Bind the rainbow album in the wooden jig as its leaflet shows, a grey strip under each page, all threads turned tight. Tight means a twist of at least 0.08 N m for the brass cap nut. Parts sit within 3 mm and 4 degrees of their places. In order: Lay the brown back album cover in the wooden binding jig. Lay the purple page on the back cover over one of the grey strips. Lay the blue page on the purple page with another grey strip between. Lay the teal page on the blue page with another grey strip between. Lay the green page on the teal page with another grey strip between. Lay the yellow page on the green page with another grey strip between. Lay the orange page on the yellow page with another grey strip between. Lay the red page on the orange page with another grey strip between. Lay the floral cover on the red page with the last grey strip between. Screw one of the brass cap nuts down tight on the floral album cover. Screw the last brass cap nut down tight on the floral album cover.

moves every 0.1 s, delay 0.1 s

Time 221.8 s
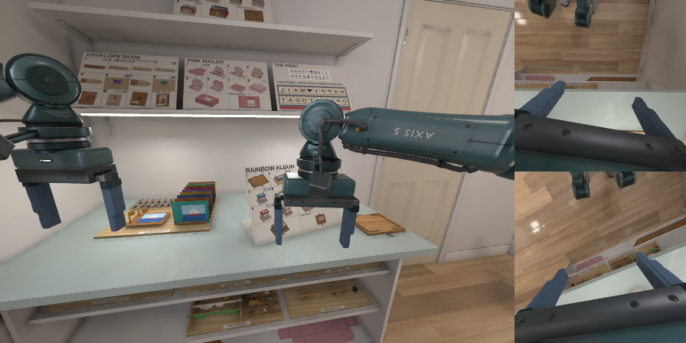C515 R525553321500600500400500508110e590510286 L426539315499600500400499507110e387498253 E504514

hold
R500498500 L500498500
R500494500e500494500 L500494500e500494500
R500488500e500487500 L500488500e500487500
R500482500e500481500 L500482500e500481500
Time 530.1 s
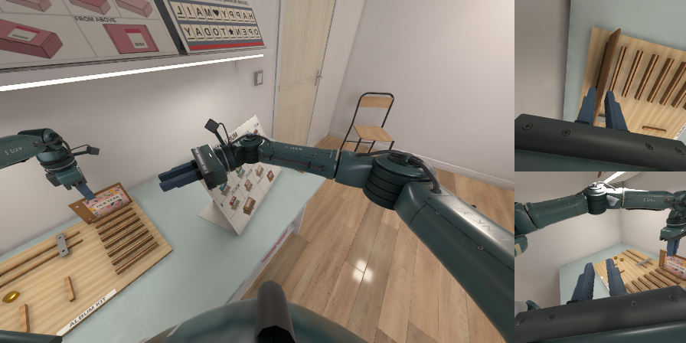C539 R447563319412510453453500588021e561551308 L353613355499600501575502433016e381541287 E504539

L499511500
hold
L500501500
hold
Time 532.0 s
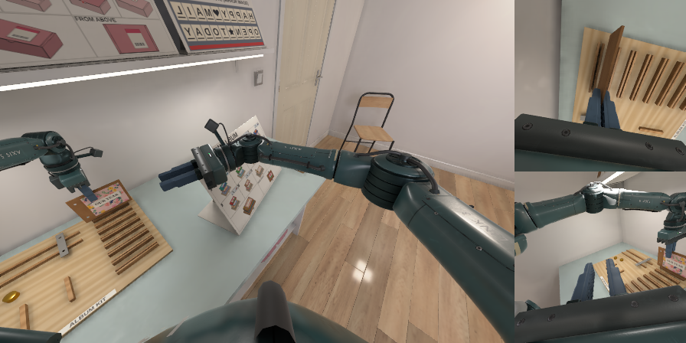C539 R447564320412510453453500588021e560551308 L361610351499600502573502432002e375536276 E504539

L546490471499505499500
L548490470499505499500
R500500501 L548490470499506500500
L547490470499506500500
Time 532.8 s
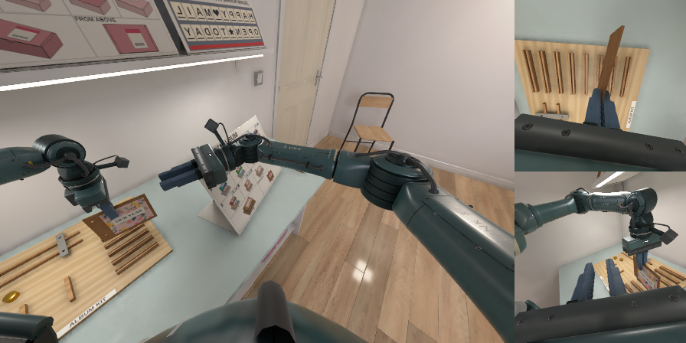C539 R447564320412510453453500588021e560551308 L399600327499600502561502421002e367537257 E504539

L529463474498506499500
L525458475498506499500
L523456475498506500500
L522454476499505500500
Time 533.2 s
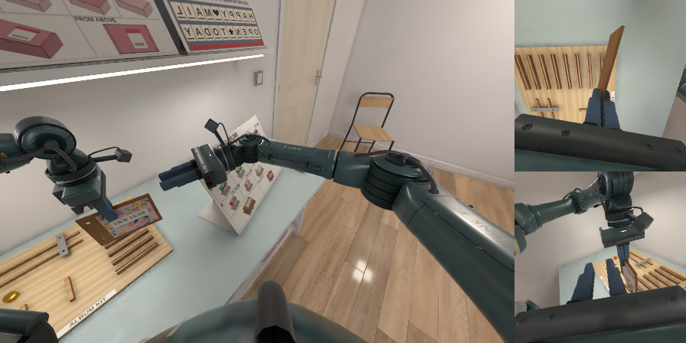C539 R447564320412510453453500588021e560551308 L412584316499600501555501416002e367536255 E504539

L522455477499505500500
L519461479499505500500e503486505
L515469483498504500500
L509480490
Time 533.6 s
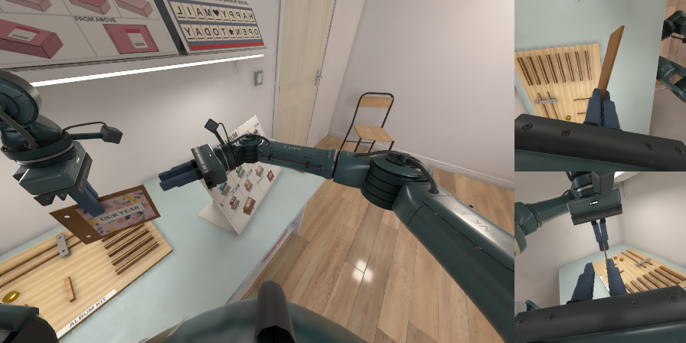C539 R447564320412510453453500588021e560551308 L420567306499600501549502413002e367532256 E504539

L505490495499501499500
hold
hold
hold
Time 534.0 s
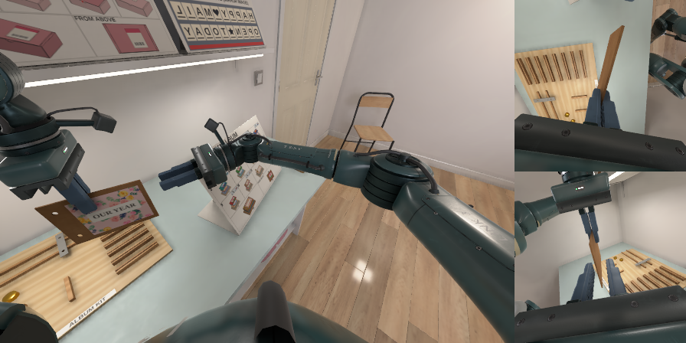C539 R447564320412510453453500588021e560551308 L422563304500600500548500412002e368531257 E504539

R498501496
R495501492499500500500
R490502488498500500500
R487502485498499500500
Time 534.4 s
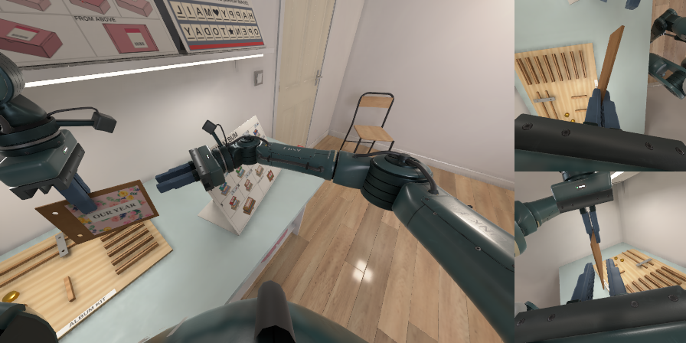C539 R445564317412510453453501588021e559552308 L422563304500600500548500412002e368531257 E504539

R484503485
R484503488
R485502491
R487501493
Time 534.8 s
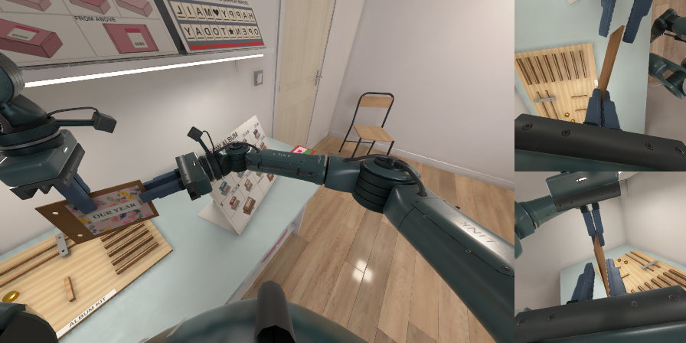C539 R438565311413509452452502588021e555553308 L422563304500600500548500412002e368531257 E504539

R492501496
R497501498
hold
R500500500
R500500500500500500480
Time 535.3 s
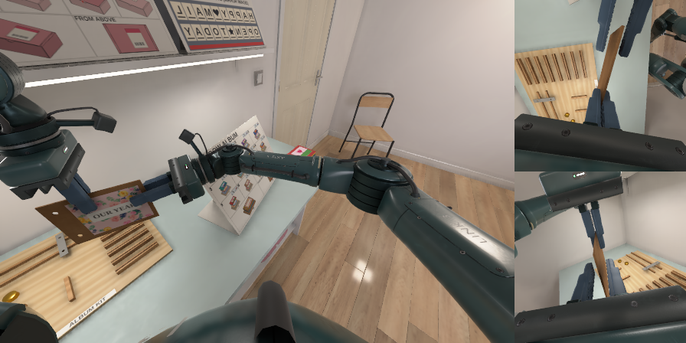C539 R436565310413509452452502588021e553553307 L422563304500600500548500412002e368531257 E504539

hold
hold
hold
hold
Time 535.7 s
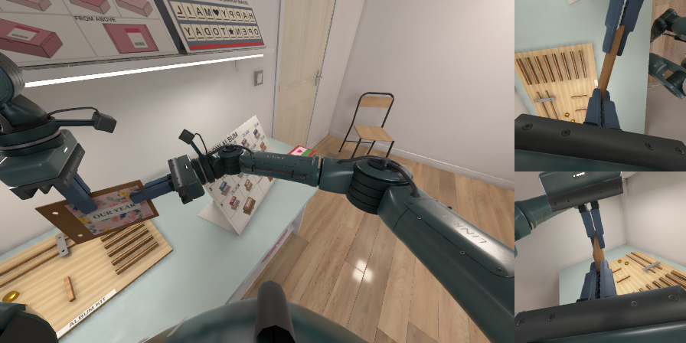C539 R436565310413509452452502588003e553553307 L422563304500600500548500412002e368531257 E504539

hold
L500500500500500500519
hold
hold
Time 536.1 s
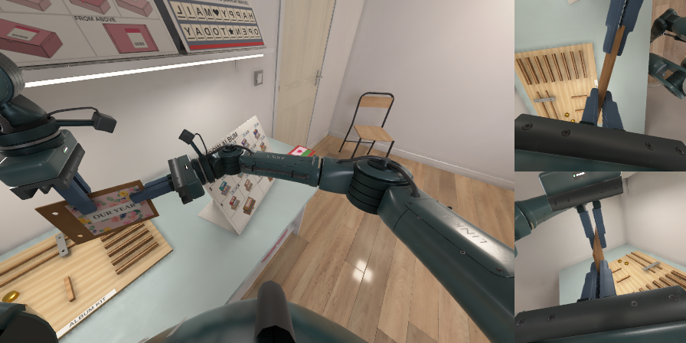C539 R436565310413509452452502588002e553553307 L422563304500600500548500412017e368531257 E504539

hold
L500496500
L500490500
L500486502
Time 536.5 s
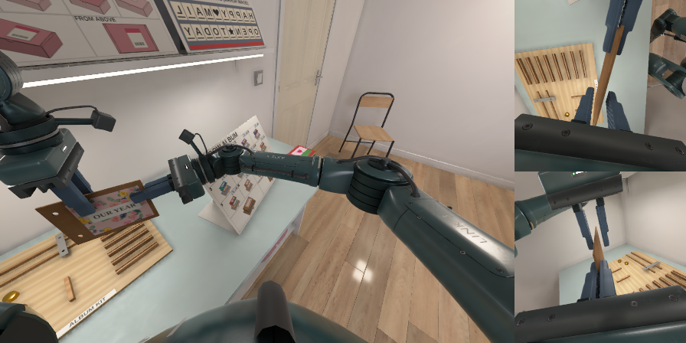C539 R436565310413509452452502588002e553553307 L422561304500600500548500412021e368530257 E504539

L499484503501498500500
R505501501498501500500 L496496507502495499500
R513504502496501499500 L493517512504490499500
R527509504492502497500 L491536517505487498500
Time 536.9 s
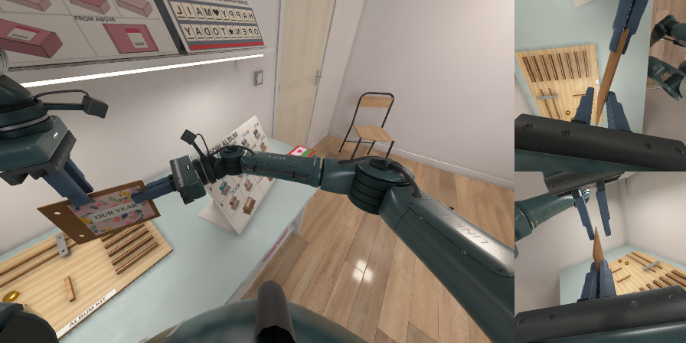C539 R438567311411510455455505589002e556554308 L421560307502600503554502416022e368530257 E504539

R543511502488501497500e540505497 L489548520506485498500
R553514500485501497500e549506493 L487553522506484499500
R556514501484501497500 L487554522507483499500
R556515501484500496500 L484551523507483499500
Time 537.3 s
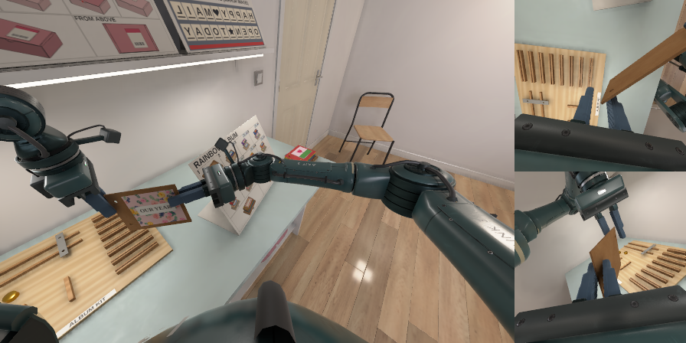C539 R455572314409508460462522590008e570555306 L417578314504599509569504428021e366536254 E504539

R555517504484501495500 L482546523507484498500
R554518506484503495500 L476538524507484498500
R554518506484504495500e539501481 L470530526507484498500
R554518506484504495500e536499480 L463523528507484498500
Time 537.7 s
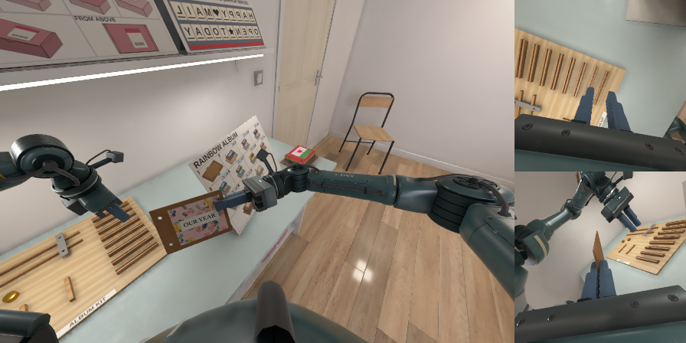C539 R481580316407505463470548583002e593557297 L406597326503598521586508449021e366541250 E504539

R553518506485504495500e534497479 L456517530507483498500
R553518506485504494500e531496479 L453513530507483498500
R553518506485505494500e528496479 L452512531507484498500
R550516506485505495500 L452511531506484498500
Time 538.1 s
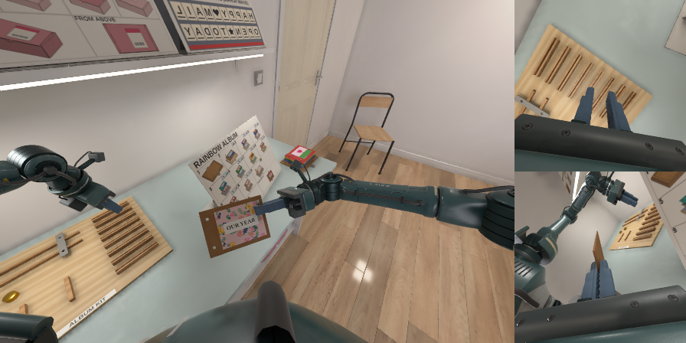C539 R504587318405505469480567571002e607556288 L387603339501595530595509472021e366541250 E504539

R545515505487504495500 L451511531506484498500
R534512504490503496500 L455510529506485498500
R520508503494501498500 L462509524506487499500
R509503502497500499500 L473506517504491499500
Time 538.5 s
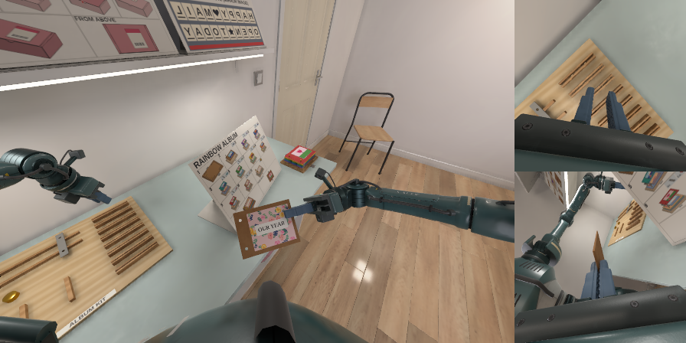C539 R518592320404506472487578562002e612556283 L370607349497593537599507491021e366540255 E504539

R503501501 L484503510502495499500
L493500505
L498500502501499501500
hold
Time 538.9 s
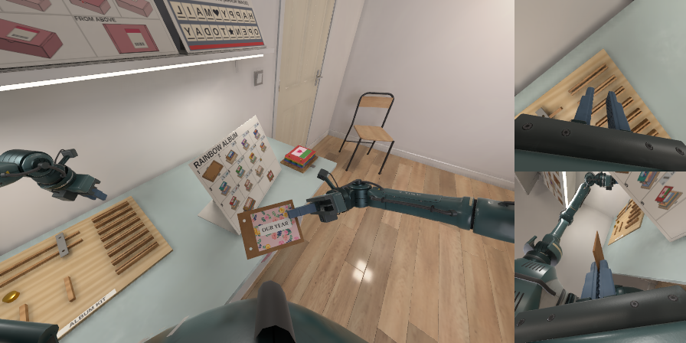C539 R519593320404506472487579560002e613556282 L364608353495592539600506498021e367540258 E504539

hold
hold
B501499502
B504495506
B508490513
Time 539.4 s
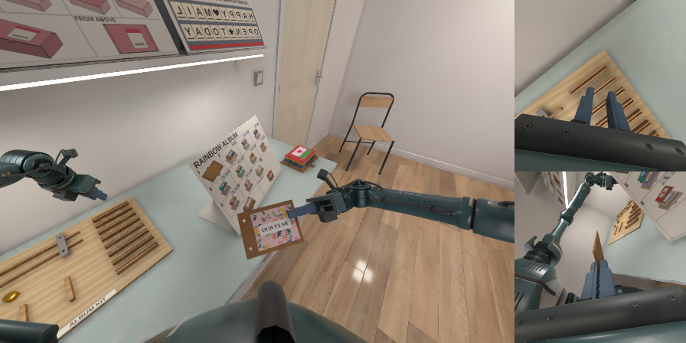C539 R519593320404506472487579560002e613556283 L364609353495592539600507498021e368540258 E504539

B512485520
B516480526
B520476532
R501500500 B523472538
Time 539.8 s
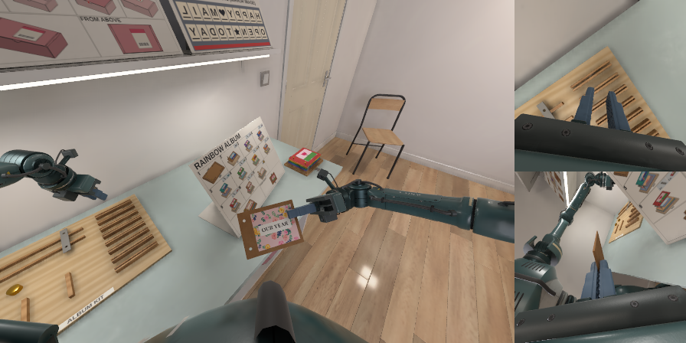C539 R519593320404506472487579560002e614556285 L364609353495592539600507498021e369540258 E504539

B526469542
B528467545
B530466547
B531465549
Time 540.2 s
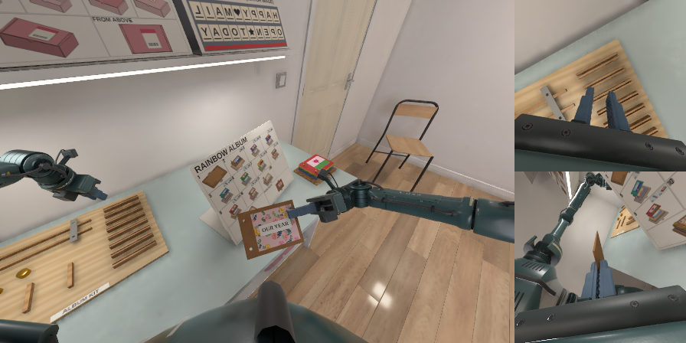C539 R519593320404506472487579560002e613556282 L364608353495592539600507498021e367540258 E504539

B531464550
B531464549
B530465547
B529467545
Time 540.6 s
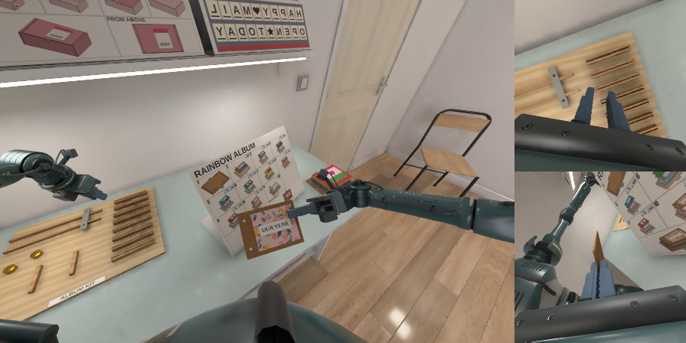C539 R519593320404506472487579560002e614556286 L364608353495592540600507498021e369540257 E504539

B526469542
B523472538
B520476533
B516481527
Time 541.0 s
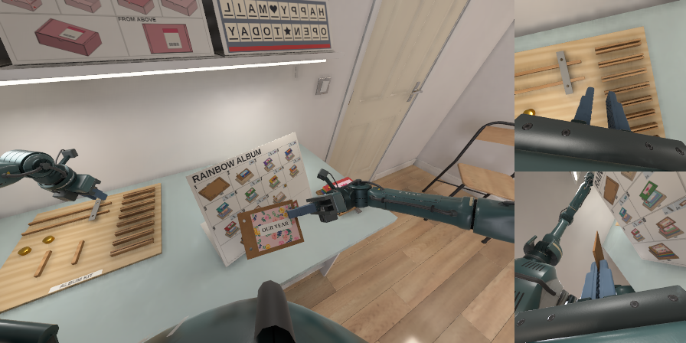C539 R519593320404506472487579560002e613556285 L364608353495592539600507498021e368540258 E504539

B512485520
B508490513
B504495507
hold
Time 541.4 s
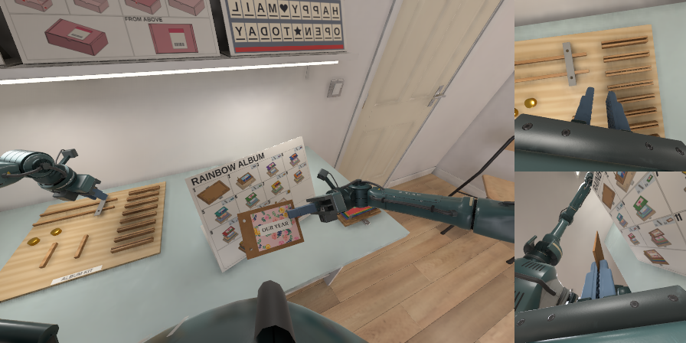C539 R519593320404506472487579560002e613556283 L364608353495592539600507498021e367540258 E504539

hold
hold
hold
R509503501497501499500 L493506505501497500500
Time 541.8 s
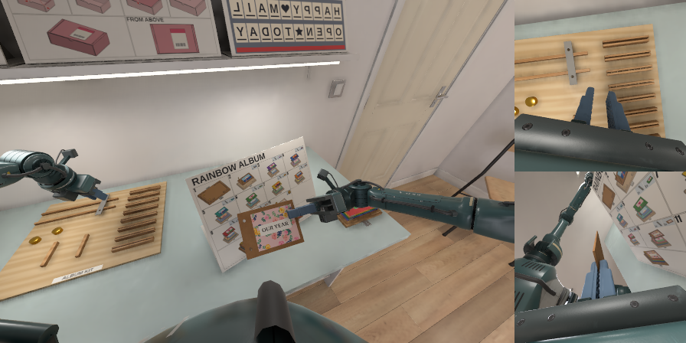C539 R519593320404506472487579560002e613556282 L364609353495592539600507498021e367540258 E504539

R520507502494502498500 L485513510503493499500
R535513505490503496500 L475522517504488498500
R546517506487504495500 L467529523506485498500
R547517506486504495500 L464532525506484498500
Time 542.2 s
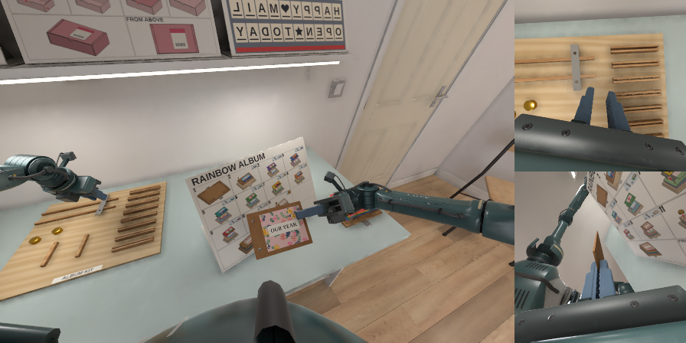C539 R530597321403507475493585552002e617556278 L356615359492590543599504511021e370541267 E504539

R540514505488504496500e506498493 L467529522506484498500
R527510503491503497500 L475521517505488498500
R515505502 L483514511504492499500
R506502501498500500500 L491507506502496500500
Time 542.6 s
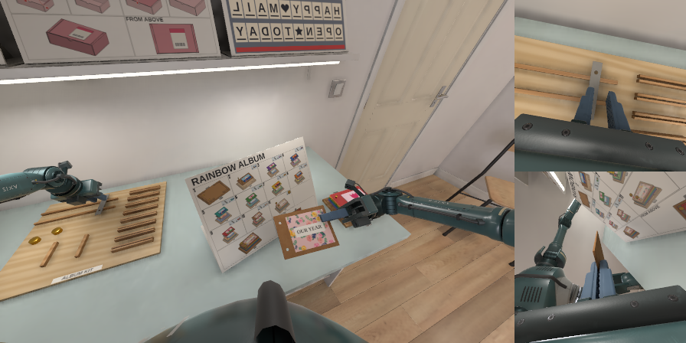C539 R544602323403508479500592539002e618555276 L345625366486587547596500529021e374545276 E504539

R502501500499500500500
hold
hold
hold
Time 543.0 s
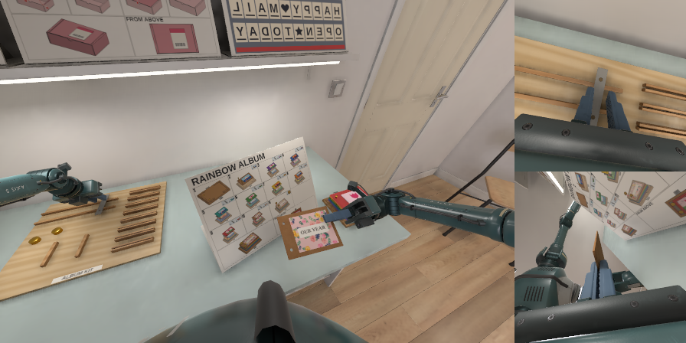C539 R546602323403508479500593537002e618555276 L343627368485587548595499532021e376547278 E504539

hold
L499500500
hold
hold
L500500500
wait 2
L500502499
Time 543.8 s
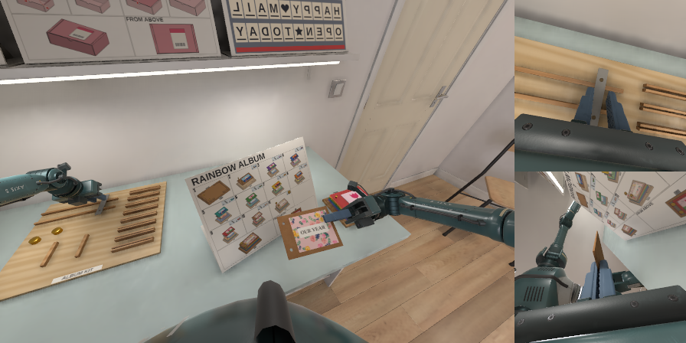C539 R546602323403508479500593537002e618555276 L343627368485587548595499532021e376547278 E504539

L500504499
L500508498
L500510498
L500510499
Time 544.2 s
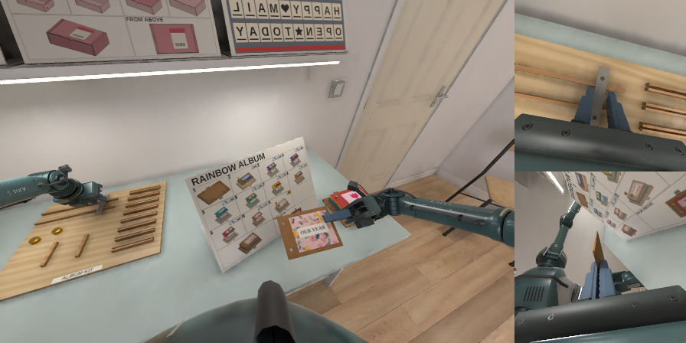C539 R546602323403508479500593537002e618555276 L343630367485587548595499532021e376548278 E504539

L500508500
L500505500
hold
hold
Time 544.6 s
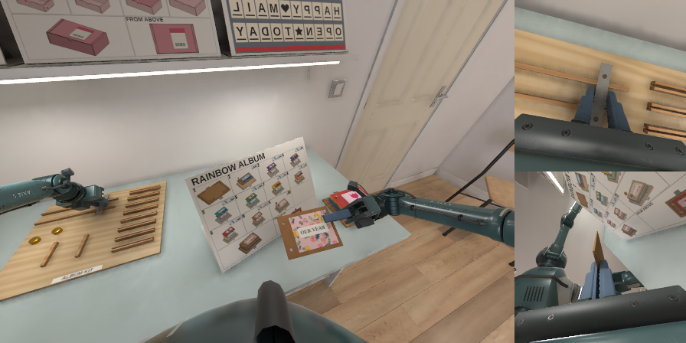C539 R546602323403508479500593537002e618555276 L343632367485587548595499532021e377550279 E504539

L500500500500500500488
hold
hold
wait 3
L500497500
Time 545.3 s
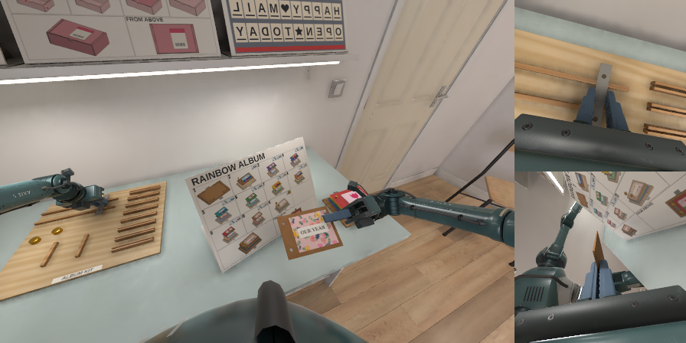C539 R546602323403508479500593537002e618555276 L343632367485587548595499532018e377550279 E504539

L500494500
L500492500
L500491499
L500493500
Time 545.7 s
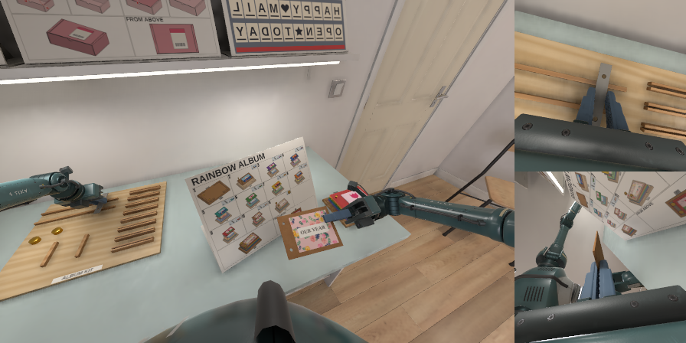C539 R546602323403508479500593537002e618555276 L343629367485587548595499532018e376548278 E504539

L500497500
hold
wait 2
B501497502
B502493504
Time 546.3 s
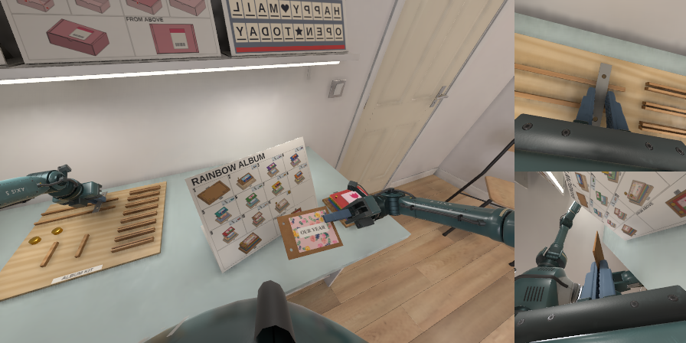C539 R546602323403508479500593537002e618555276 L343629367485587548595499532018e376548278 E504539

B503489506
B504485507
B505482509
B506479512
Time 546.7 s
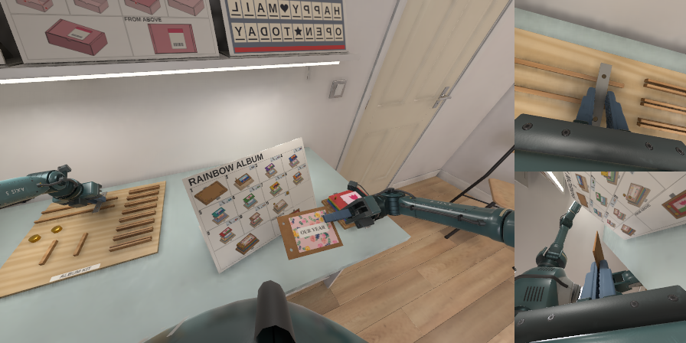C539 R546602323403509479500593537002e619555276 L343629367485587548595499532018e377548277 E504539

B508476514
B509473515
B509470516
B509468517
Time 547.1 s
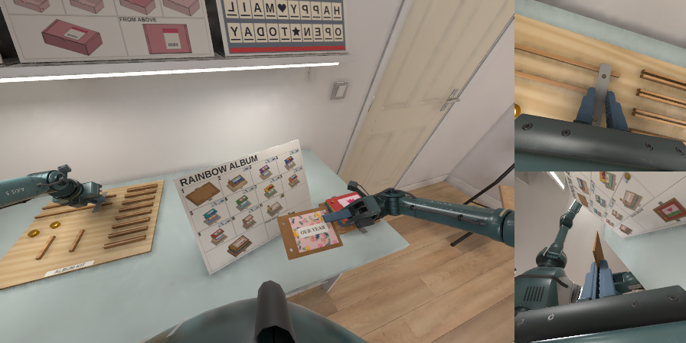C539 R546602323403509479500593537002e619555276 L343629367485587548595499532018e376548278 E504539

R500499500 B510466518
B511464519
B511462520
B512462521
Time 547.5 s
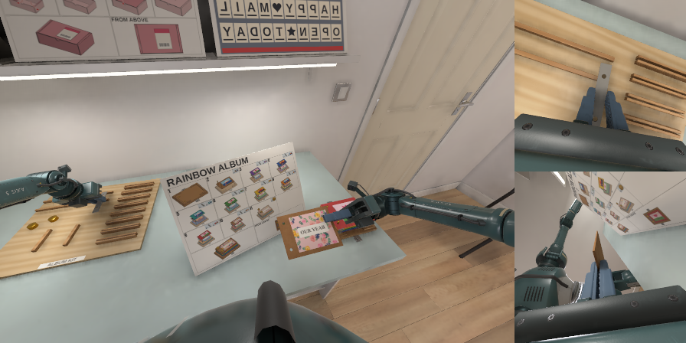C539 R546602323403509479500593537002e620555277 L343629367485587548595499532018e377548277 E504539

B512461521
B512461521
B512461521
B512461521
